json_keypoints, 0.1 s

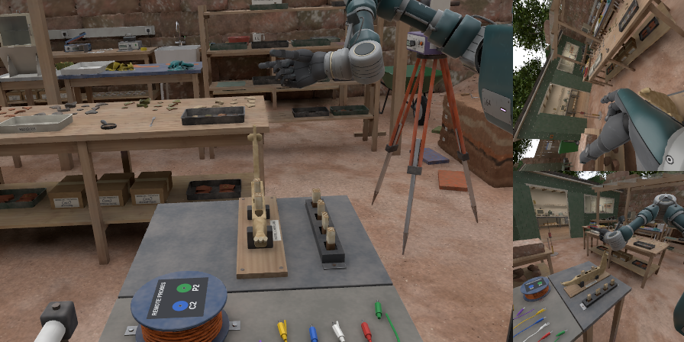R 607 -50 429, 97 21 15, 25 -90 -35, 72, tips 15 -12 123, 15 105 124, 7 43 75, -10 40 67, -21 38 61. Base. Camera 598 1024 558, 4 -94 -35, -100 -3 -4
{"arm": {"points": [490.7, -74.5, 411.3, 595.5, -8.2, 444.8, 618.0, -91.1, 412.9], "thumb": [15.1, -12.3, 123.0], "index": [14.9, 105.4, 123.6], "middle": [6.5, 43.3, 74.8], "ring": [-9.9, 39.6, 67.5], "little": [-21.0, 38.5, 61.2]}, "base": [0.0, 0.0, 0.000]}

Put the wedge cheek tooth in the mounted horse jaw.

{"arm": {"points": [490.7, -74.4, 411.2, 595.6, -8.7, 444.6, 617.9, -90.5, 413.2], "thumb": [14.9, -12.0, 123.1], "index": [14.9, 102.5, 124.9], "middle": [6.6, 43.2, 74.2], "ring": [-10.0, 39.5, 67.0], "little": [-20.5, 38.4, 59.8]}, "base": [-0.1, -0.1, 0.000]}
